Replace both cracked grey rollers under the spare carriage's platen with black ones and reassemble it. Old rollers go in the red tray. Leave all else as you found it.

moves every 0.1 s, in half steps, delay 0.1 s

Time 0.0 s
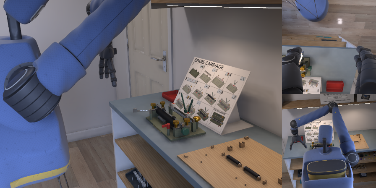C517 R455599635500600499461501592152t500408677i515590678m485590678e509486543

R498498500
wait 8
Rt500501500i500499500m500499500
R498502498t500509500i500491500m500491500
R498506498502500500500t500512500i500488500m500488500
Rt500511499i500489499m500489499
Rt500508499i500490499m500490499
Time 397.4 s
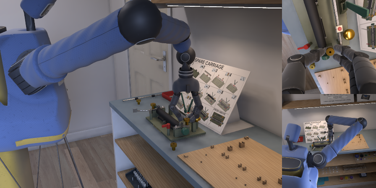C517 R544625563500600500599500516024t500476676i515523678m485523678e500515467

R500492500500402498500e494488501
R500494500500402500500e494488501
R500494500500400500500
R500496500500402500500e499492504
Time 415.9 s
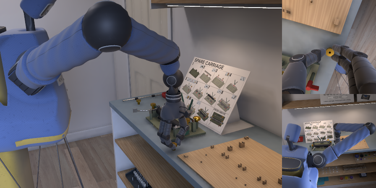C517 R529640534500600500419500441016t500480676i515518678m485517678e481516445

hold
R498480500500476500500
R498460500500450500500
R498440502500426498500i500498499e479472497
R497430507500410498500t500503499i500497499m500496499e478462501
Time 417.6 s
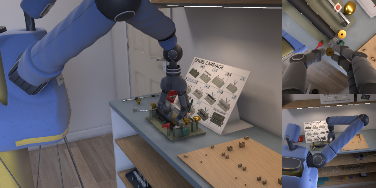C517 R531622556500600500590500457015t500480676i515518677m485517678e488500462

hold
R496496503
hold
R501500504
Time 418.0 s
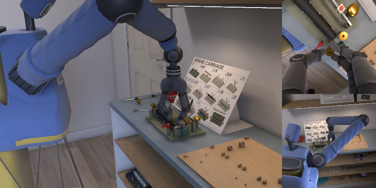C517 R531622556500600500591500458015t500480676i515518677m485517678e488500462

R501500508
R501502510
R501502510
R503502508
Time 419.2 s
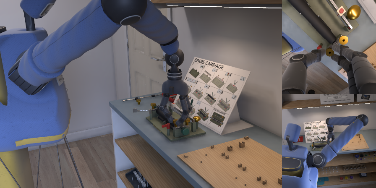C517 R532625559500600500591500458015t500480676i515518677m485517678e491502464

hold
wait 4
R498498502500540500500t500505498i500497499
R498498502500580500500t500507497i500495498m500494498
R499498504500598500500e505514495
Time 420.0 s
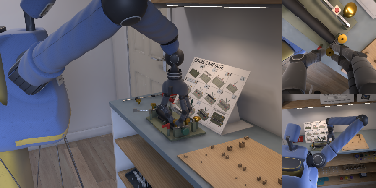C517 R532625559500600500576500435014t500480676i515517677m485517678e491504464

R499498504500598500500
R501496504500598500500
R500496502500598500500e505516495
R500496502500600500500
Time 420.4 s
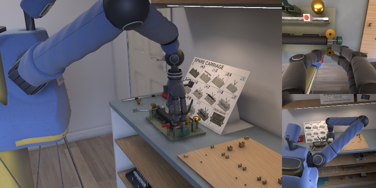C517 R533625559500600500515500401014t500480676i515517677m485517678e492506463

R500498502500598500500e503512495
R500498500500598502500
R500496500500600500500e501512494
R500496500500598500500
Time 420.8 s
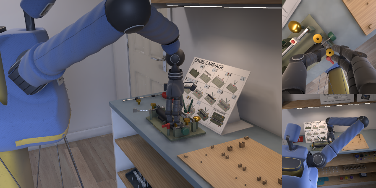C517 R533626559500600500447500415014t500480676i515517677m485517678e493508463

R500496500500598500500
R500498500500600500500e503516492
R500496500500600500500
R500496500500598500500e501512494
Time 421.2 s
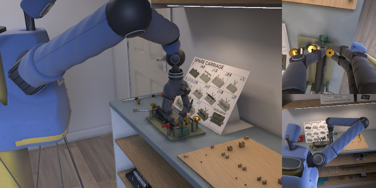C517 R534625559500600500404500471014t500481676i515517677m485517678e494510462

R498496498500598500500
R498496498500598500500e501512492
R498496498500598500500
R498496498500600500500e501512492
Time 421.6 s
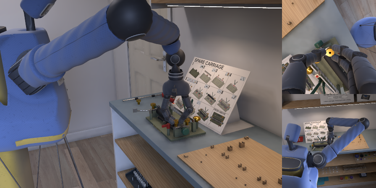C517 R534625558500600500405500532014t500481676i515517677m485517678e494512461

R496496499500600500500
R496496499500600502500e499510494
R496496501500598502500
R496496501500600500500
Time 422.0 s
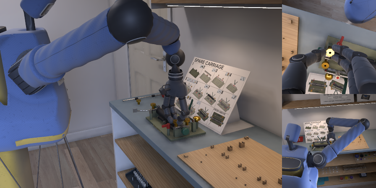C517 R533625558500600500458500591014t500481676i515517677m485517678e494514460

R496496501500598500500e501514492
R496496501500598500500
R496496501500598500500e501510496
R496496503500600500500
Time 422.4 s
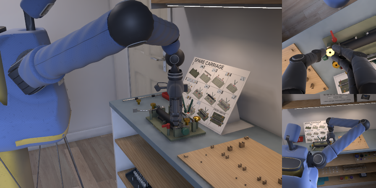C517 R533626558500600500519500598014t500481676i515517677m485517678e494516459

R496496503500598500500e501510496
R496496503500596502500e496490501
R496496503500594502500t500505499e493476505
R497496505500596500500t500502500i500498500m500498500
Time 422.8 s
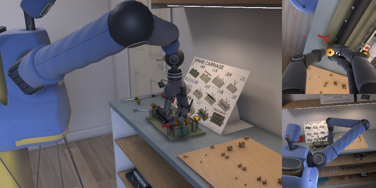C517 R532626558500600500577500563014t500481676i515517677m485517678e495516459

R497496505500600500500t500499500i500501500m500501500e499506496
R496496503500580500500t500498499i500502500m500502500
R498498502500544500500t500497500i500504500m500503500
Rt500498500
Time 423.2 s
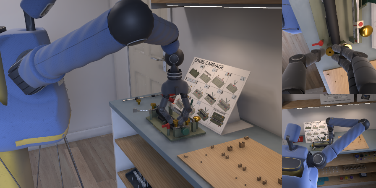C517 R532625558500600500600500505018t500478676i515519677m485519678e495515460

hold
R496496501m500503500
Rt500499500i500501500
Ri500501500
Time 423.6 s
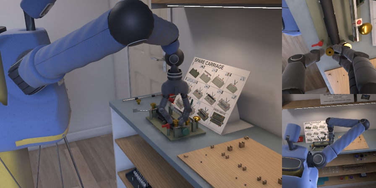C517 R532625558500600500600500505022t500477676i515521677m485521679e495515459

Rt500499500
Ri500501500
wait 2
R498496500500462500500e495496497
R498494498500422500500
R498492498500404498500e493494497
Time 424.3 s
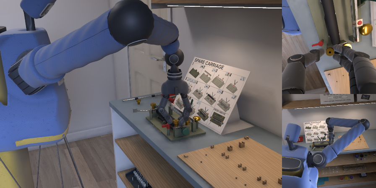C517 R532625558500600500598500522024t500476676i515523678m485523679e494514459

R500492500500404498500e493492497
R500492500500402500500e493490497
R500494500500400500500e496494499
R500496500500400498500
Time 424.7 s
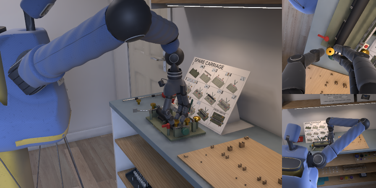C517 R532624557500600500567500574024t500476676i515523678m485523679e493512460

R500498502500400498500e498496500
R500498502500398500500
R500496502498398500500e499492504
R500496502500400498500
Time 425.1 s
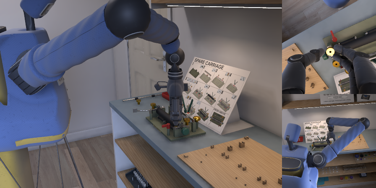C517 R533624557500600500491500600024t500476676i515523678m485523679e493510460

R499496504500400498500e496490503
R499498504500398498500
R499498504500398498500e499490506
R499498504500400500500
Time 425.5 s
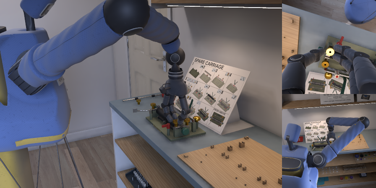C517 R533624558500600500434500575024t500476676i515523678m485523679e492508461

R499496504500400500500e499492504
R499496504500400498500
R498496502500400498500e497490505
R498498502500400498500
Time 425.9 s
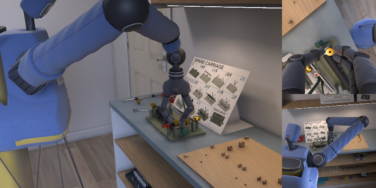C517 R534624558500600500401500512024t500476676i515523678m485523679e492506462

R497496505500400498500e497490505
R497496505500398498500
R497496505500398498500e497490507
R497498505500398500500
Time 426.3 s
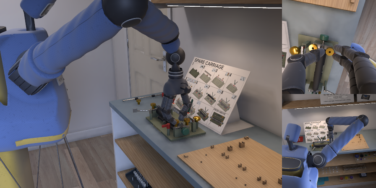C517 R533624559500600500424500435024t500476676i515523678m485523679e491502464

R495496505500400500500e497490505
R494496503500400498500
R494496501500398498500e494490503
R494498501500398498500
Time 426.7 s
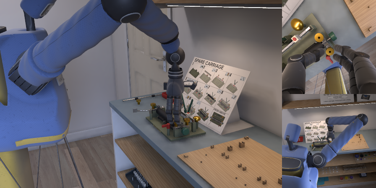C517 R533624559500600500477500403024t500476676i515523678m485523679e490500465

R496498501500398500500e496490503
R496500501500398500500
R496500501500400498500t500502500i500498500m500495499e497490505
R494502501500400498500t500504500i500496500m500494499
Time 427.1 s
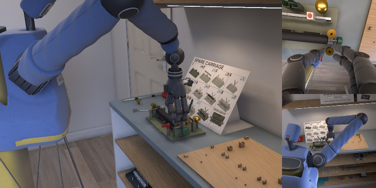C517 R533624559500600500549500413024t500476676i515523678m485523679e490498466

R496500501500400500500
R496500501500426500500t500504500i500496500m500497500e498496502
R498498500500464500500t500501500i500501500m500499500
Rt500503499i500499499m500498499
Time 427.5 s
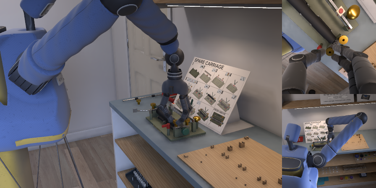C517 R532625558500600500593500463016t500480676i515519678m485518678e489495468

Rt500505497i500496498m500496498
Rt500506497m500495498
Rt500507498i500495499
Rt500506498i500496499
R498498502t500505499i500498500m500496499
Rt500504499m500497500
hold
Rm500497499
R498498502t500505498
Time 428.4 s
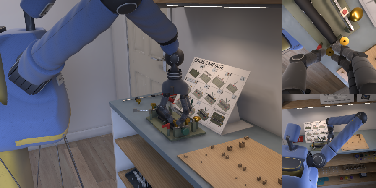C517 R532625558500600500593500464015t500480676i515518677m485517678e489495468

R498498502500508500500t500507498i500496499m500495498
R499498504500542500500t500509497i500495499m500494498
R499498504500578500500t500510496i500494498m500493497e505516493
R501498504500596500500m500492497
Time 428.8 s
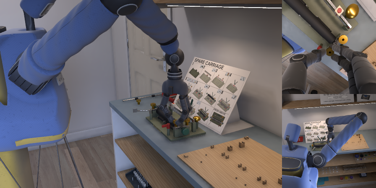C517 R532625559500600500585500447014t500481676i515517677m485517678e489496467

R501498504500598500500e505516493
R500498502500600500500
R500496502500600500500
R502498502500598500500e505516491
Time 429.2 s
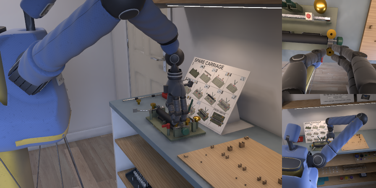C517 R533625559500600500520500402013t500481676i515517677m485517677e490500466

R502498502500598500500
R500496502500600500500
R502498500500598500500e505516491
R502498500500598500500
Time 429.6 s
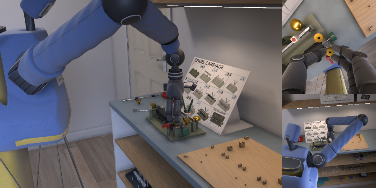C517 R533625559500600500451500413013t500481676i515517677m485517677e491502465

R500496500500598500500
R500498498500600502500e503516492
R500498498500598502500
R500496498500598500500
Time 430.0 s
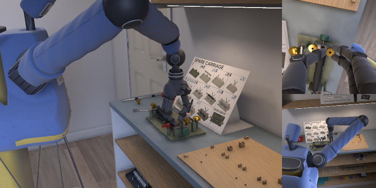C517 R534625559500600500406500466013t500481676i515517677m485517678e492505463

R500496498500598500500e501516492
R498498498500600500500
R498498498500598500500e501512494
R498496498500598502500
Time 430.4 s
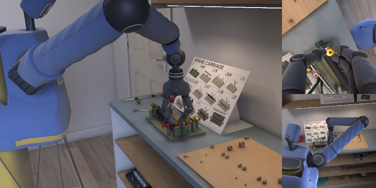C517 R534625558500600500407500536013t500482675i515517677m485517678e492507462

R496496499500598502500
R496498499500600500500e501514494
R496496501498598500500
R496496501498600500500
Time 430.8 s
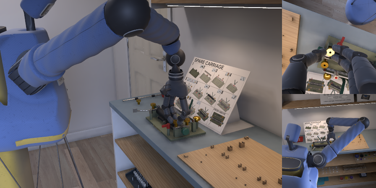C517 R533625558500600500445500583013t500482675i515518677m485518678e492509461

R496498501500600500500e503516492
R496496501500600500500
R496496503500598500500e501510494
R496498503500600500500
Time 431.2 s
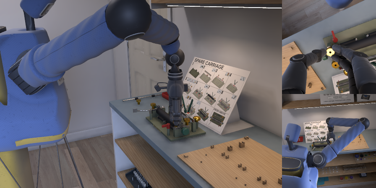C517 R533625557500600500522500598013t500482675i515518677m485517678e493512460

R496496503500600500500e501512492
R496496503500598500500
R496496503500598500500t500506498i500496499m500493498e501512494
R499498504502600500500t500502499i500499499m500498499
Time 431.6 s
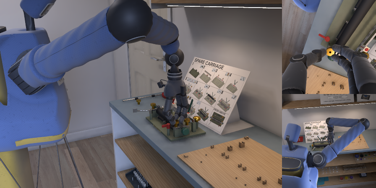C517 R532625558500600500574500567013t500482675i515518677m485517678e494513460

R499496504502600500500t500499500i500501500m500501500e499510492
R498496502500574500500t500498500i500503500m500503500
R498496502500536500500t500498499i500504500m500504500
Rt500499500m500503500
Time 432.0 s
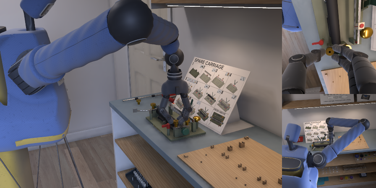C517 R532625558500600500599500513018t500479676i515520677m485519678e494515459

Ri500501500
hold
R496496501500474500500
R498496500500436500500e495496497
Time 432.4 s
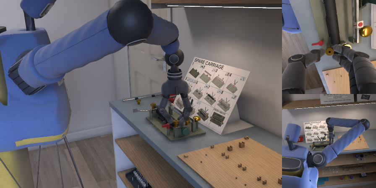C517 R532625558500600500598500518021t500478676i515521677m485521678e494515459

R498494500498410500500m500501500
R498492500498402498500t500498500i500501500
R500492502500400498500m500501500e496494499
R500494500500400500500i500501501e493490497
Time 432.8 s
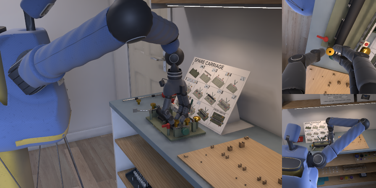C517 R533624558500600500565500576022t500477676i515522677m485522678e493513460

R500496500500402500500t500499501i500501501
R500498500500402500500e495496497
R500496502500402498500m500501500
R500496502500402498500e496492501
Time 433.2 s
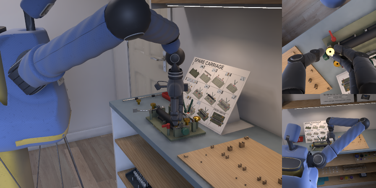C517 R533624557500600500501500600024t500476677i515523678m485522678e493511460

R498498502500400498500
R500498502498400500500e501492506
R501498504498400500500
R501496506500402498500e499490504
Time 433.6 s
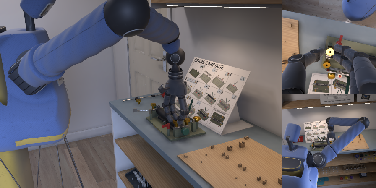C517 R534624558500600500434500575025t500476677i515523678m485523678e493508462

R499496504500402498500
R496496503500402498500e496492503
R497498505500402500500
R499496504500402500500e496492503
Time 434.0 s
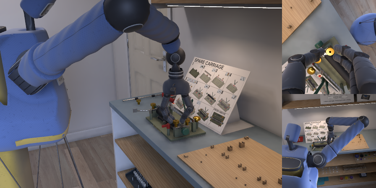C517 R534624558500600500403500523025t500476677i515523678m485523678e492506462

R499498504500402500500
R497496505500402498500e496490503
R497496505500402498500
R496496503500400498500e496490503
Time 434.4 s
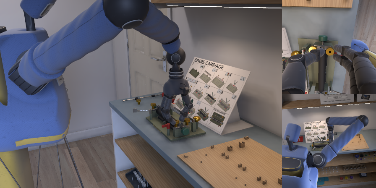C517 R534624559500600500411500454025t500476677i515523678m485523678e492504464

R496498503500400500500
R496498503500400500500e496490503
R494498503500402498500
R494496503500402498500e494490503
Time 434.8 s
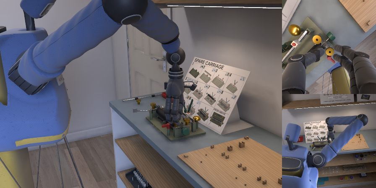C517 R533624559500600500463500407025t500476677i515523678m485523678e491501465

R494496503500402500500
R496496503500402500500e494488501
R496500501500402500500
R494500501500402498500t500502500i500499500
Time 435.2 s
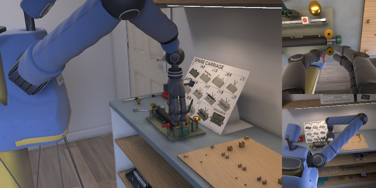C517 R533624559500600500542500409025t500476677i515523678m485523678e490498467

R494500501500402498500t500506500i500495500m500496500e496494501
R496500499500400500500
R496500501500410500500i500495500m500496500e496492503
R498500500500444500500i500499500m500501500
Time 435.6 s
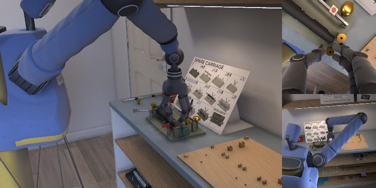C517 R532625559500600500587500450017t500480677i515519678m485520678e489496467

R498498500t500506498i500497499m500498499
Rt500510496i500494497m500494498
Rt500512495i500492497m500492498
R498498500500510500500m500493498
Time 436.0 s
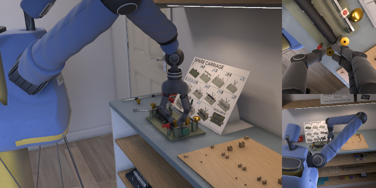C517 R532625559500600500594500465014t500482677i515518678m485519677e489495468

R498498502500544500500t500512496i500492498m500493498
R500496502500580500500e505514493
R500496502500596500500m500492497
R500498502500598500500m500493498e505516493
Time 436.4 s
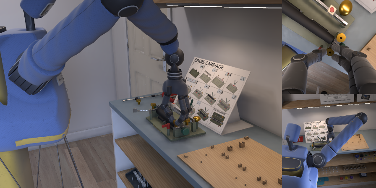C517 R532625559500600500574500433013t500482677i515517678m485518677e489497467

R500498502500600500500t500510496i500494498m500494498
R500496502500602500500t500509496i500495498m500495498e505516493
R500498500500600500500t500508497i500496499
R500498500500598500500t500507497m500496498e505516493
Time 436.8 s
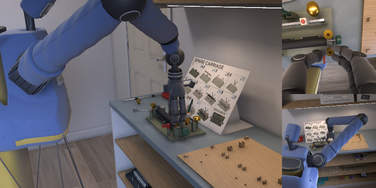C517 R533625559500600500503500400013t500482677i515517678m485519677e491500465

R500498500500600500500m500496499
R500496500500600502500t500508497i500496498e503514493
R500498500500600502500t500509497i500495498m500495499
R498498500498600500500m500494498
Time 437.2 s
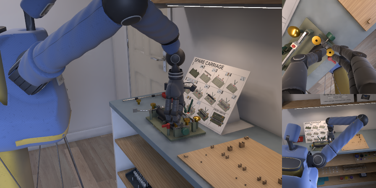C517 R534625559500600500437500422014t500482677i515517678m485519678e491503464

R498498500498600500500e505518491
R498496500500600500500t500509496
R498496498500598500500e501514490
R498498498500598500500
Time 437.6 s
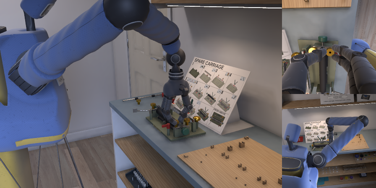C517 R534625558500600500403500474013t500482677i515517678m485519678e492505463

R498496500500600500500e503514492
R496496501500600502500t500510496i500494498m500493498
R496496501500598502500t500511496i500493497m500492497e501512490
R496498501500598500500
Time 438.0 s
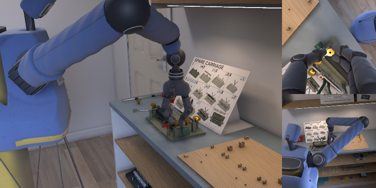C517 R534625558500600500414500552013t500482676i515517678m485519678e492508462

R496496501500598500500e501514492
R496496501500600500500
R496496501500600500500e501514494
R496496503500600500500
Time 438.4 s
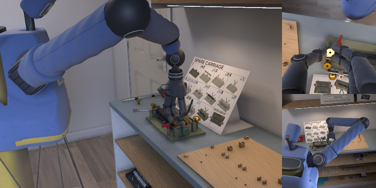C517 R533625557500600500469500595013t500483676i515517677m485519677e493510461

R496496503500598500500e501512494
R496496503500598500500
R496496503500600500500e503512493
R498496502500600500500
